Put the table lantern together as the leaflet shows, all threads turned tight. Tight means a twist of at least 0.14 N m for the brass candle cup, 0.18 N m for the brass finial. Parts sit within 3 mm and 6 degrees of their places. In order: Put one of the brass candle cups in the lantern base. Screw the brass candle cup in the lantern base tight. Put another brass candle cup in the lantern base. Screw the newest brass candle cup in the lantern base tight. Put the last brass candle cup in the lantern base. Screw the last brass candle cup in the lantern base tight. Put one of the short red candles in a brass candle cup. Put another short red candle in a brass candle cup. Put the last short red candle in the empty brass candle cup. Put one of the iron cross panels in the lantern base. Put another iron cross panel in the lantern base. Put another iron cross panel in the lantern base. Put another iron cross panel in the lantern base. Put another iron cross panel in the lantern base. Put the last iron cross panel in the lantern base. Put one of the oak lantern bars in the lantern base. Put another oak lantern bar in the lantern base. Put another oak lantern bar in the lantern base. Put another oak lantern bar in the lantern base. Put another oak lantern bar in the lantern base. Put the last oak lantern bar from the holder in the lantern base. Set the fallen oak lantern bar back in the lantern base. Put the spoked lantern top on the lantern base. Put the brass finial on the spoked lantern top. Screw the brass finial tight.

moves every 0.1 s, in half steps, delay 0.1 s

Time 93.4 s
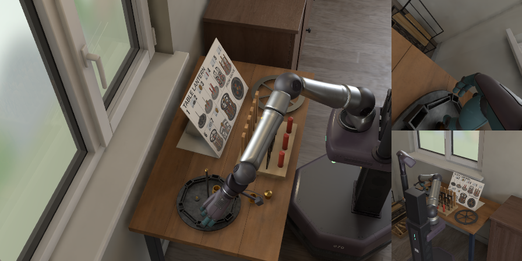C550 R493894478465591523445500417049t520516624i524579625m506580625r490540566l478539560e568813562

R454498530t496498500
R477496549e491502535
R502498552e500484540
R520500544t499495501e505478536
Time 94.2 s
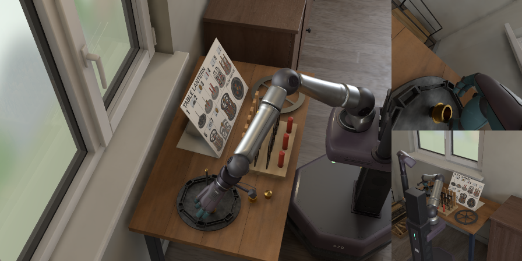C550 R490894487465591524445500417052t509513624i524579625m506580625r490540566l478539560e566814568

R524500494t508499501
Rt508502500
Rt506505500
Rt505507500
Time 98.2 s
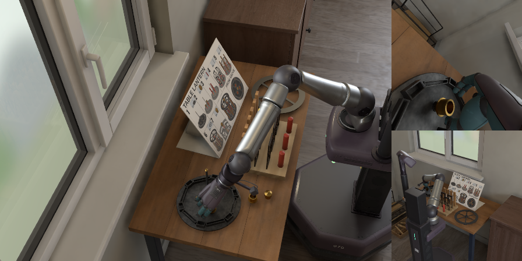C550 R490894489465591523445500417050t516514624i524579625m506580625r490540566l478539560e567812569

R551496468e513484482
R552496486t505508501e515476495
R536494512t507512501e514474509
R504498536e505486521
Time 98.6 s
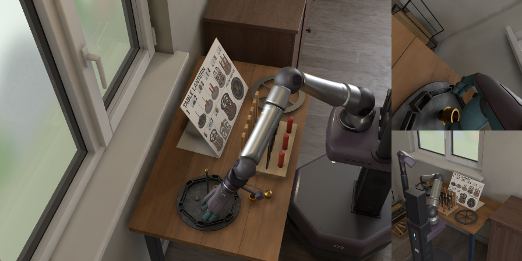C550 R496894484465591523445500416055t513509624i524579625m506580625r490540566l478539560e569810566

R472498545t500501500e494504528
R456498530t499498500e485522518
R455498506e480534503
R475498482
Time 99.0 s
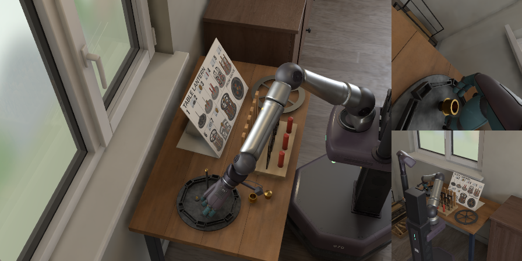C550 R494894490465591523445500417049t516516625i524579625m506580625r490540566l478539560e569809570

R503498463
R532498461
R551496468
R552496486t505508500
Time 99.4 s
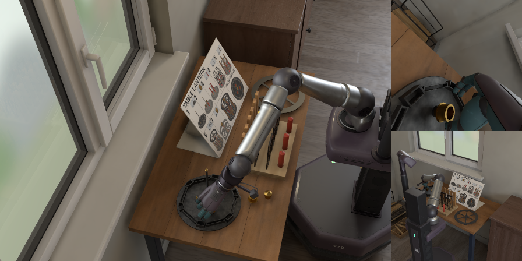C550 R491895486465591524445501417057t510508624i524579625m506580625r490540566l478539560e567812567

R536494512t507512500
R504498536
R472498545t500501500
R456500530t499498500
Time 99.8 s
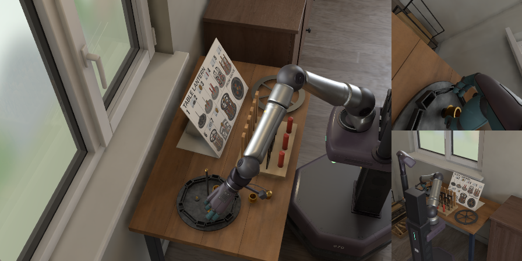C550 R498894486465591523445500416048t516516624i524579625m506580625r490540566l478539560e570807567

R455498506e476536506
R475498482
R503498465t499499500
R531498463
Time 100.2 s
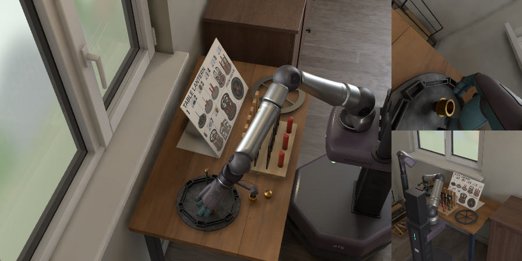C550 R490894489465591523445500417050t516514624i524579625m506580625r490540566l478539560e567812569

R551496468t501504500
R552496486t505508500
R537494510t507511500
R504498534t504509500
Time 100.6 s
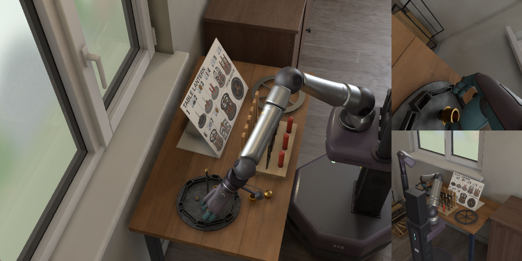C550 R496894484465591523445500416055t513509624i524579625m506580625r490540566l478539560e569809566

R472498545t501501500
R458498531t499498500
R454498508
R475498482e483530489
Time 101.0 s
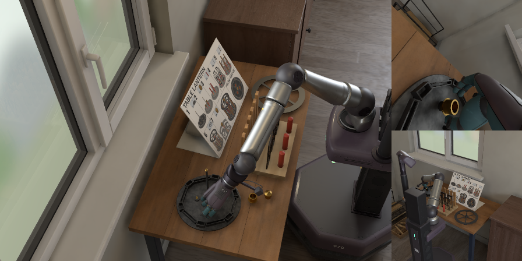C550 R494894490465591523445500417049t516516624i524579625m506580625r490540566l478539560e569809569

R503498465e492520476
R532498461e505500474
R551496468e515482478
R546496492t506507500e517474496
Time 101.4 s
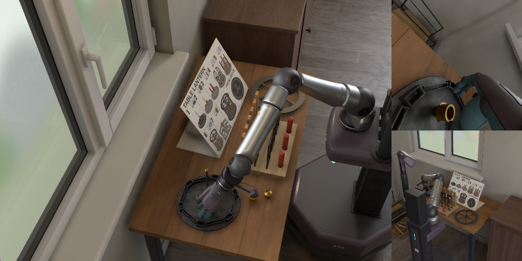C550 R491895486465591524445501417056t510508624i524579625m506580625r490540566l478539560e567812567

R525496524t508511501e511476517
R500500545t505509500e505486527
Rt500502500e500494522
Rt499498500
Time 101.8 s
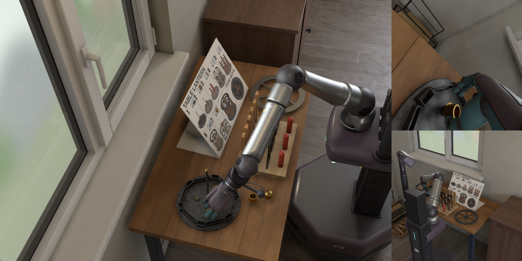C550 R496894488465591523445500416048t516516624i524579625m506580625r490540566l478539560e570808569

R503498503
Rt499498500
hold
R497498497
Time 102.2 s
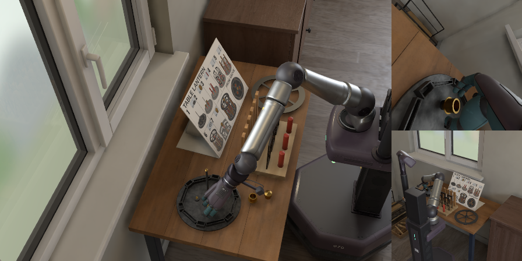C550 R496895490465591523445500417050t515514624i524579625m506580625r490540566l478539560e570807570

R493496489
R500496477
R515496465
R524498477
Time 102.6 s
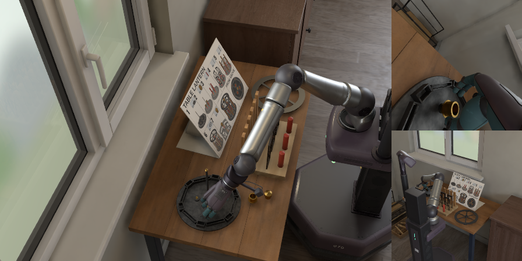C550 R495894487465591523445500417050t515514624i524579625m506580625r490540566l478539560e569809569

R520498503
R497498531
R474498541
R456498530
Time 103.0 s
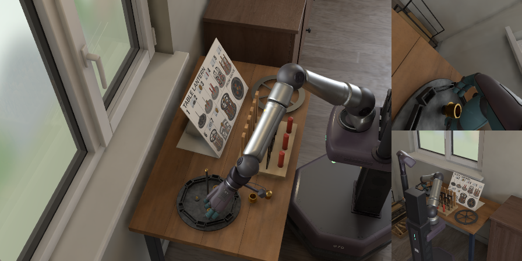C550 R497894488465591523445500417051t515514624i524579625m506580625r490540566l478539560e570807568

R455498506
R475498482e483532489
R503498465
R531498463
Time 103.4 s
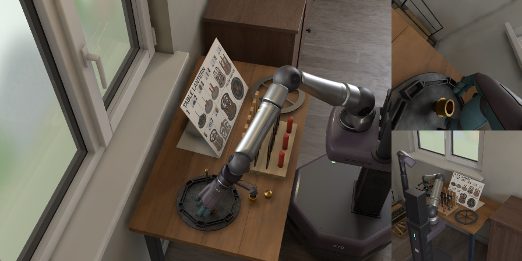C550 R490895488465591523445500417051t515513624i524579625m506580625r490540566l478539560e567811569

R550496470499500502500
R550496487t505506500
R537494510t507510500
R504498536
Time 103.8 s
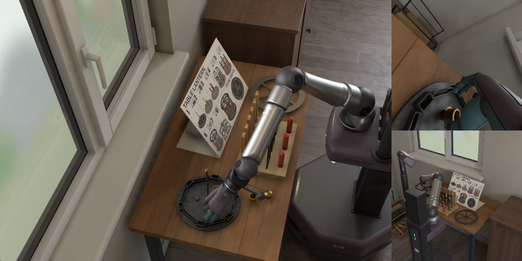C550 R497895484464591523445500416052t515512624i524579625m506580625r490540566l478539560e569809566

R475498544t500501500
R456498530
R455498506t499498500
R475498482e480534490
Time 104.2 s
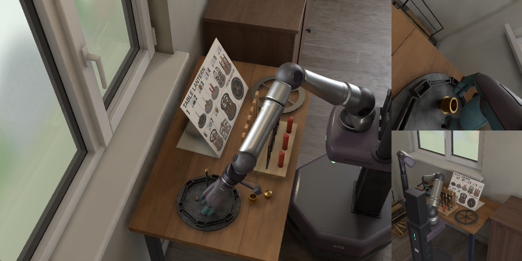C550 R493894490465591523445500417049t516515624i524579625m506580625r490540566l478539560e569808569

R503498465e491520477
R531498463
R550496470
R545496494t505506501
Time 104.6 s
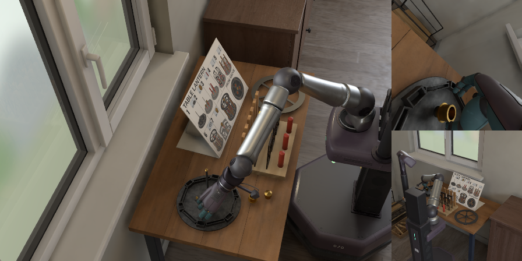C550 R492895486465590524445500417057t510508624i524579625m506580625r490540566l478539560e567812567

R522498526t507510501
R500500545
R495500536t500501500
hold
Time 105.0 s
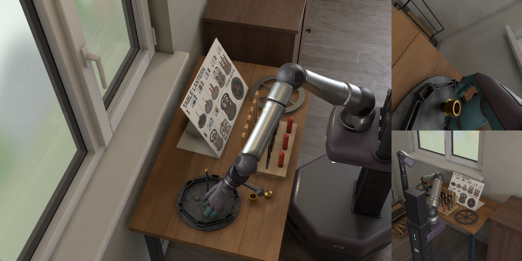C550 R496895489464590523445500417048t516516625i524579625m506580625r490540566l478539560e570807568

hold
Rt499499500
Rt499501500i500499500m500499500
R502496501500498500500t499505500i500495500m500495500
R502496501500496500500m500495500
R502496501500492500500t500505500i500495500m500495500
